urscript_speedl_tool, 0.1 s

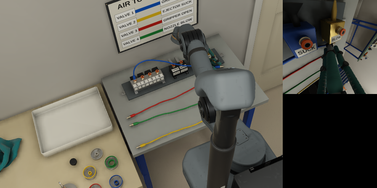R 201 1376 1120, 56 82 5, 36 -30 88, 26. Base. Camera 1403, -10 81 57, 99 13 0

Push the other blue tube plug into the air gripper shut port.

speedl(in_tool([-0.014, -0.013, -0.058, 0.08, -0.10, -0.03]), a=5)
rq_move(202)
set_base([0.000, 0.000, 0.00])
